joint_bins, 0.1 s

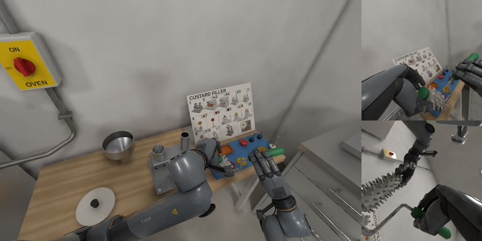R joints -14 8 -7 96 -28 60 8, 510 -170 227, 93 35 15, -30 42 86, 19, tips 17 25 124, 25 60 125, 6 60 125, -14 61 121. L joints 13 18 -50 130 -14 -79 72, 477 -37 229, 26 -42 -87, -96 -11 -24, 38, tips 17 -19 123, 26 -74 124, 6 -74 125, -13 -40 66. Torso joints 705. Base. Camera 134 18 670, 75 16 -64, 21 -98 0

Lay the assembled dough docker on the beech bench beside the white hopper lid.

128 128 128 128 128 128 128 12 128 128 128 128 128 128 128 128 128 128 128 128 128 126 128 127 126 124 131 98 128 128 128 128 128 128 128 128 128 128 128 128 128 128 128 128
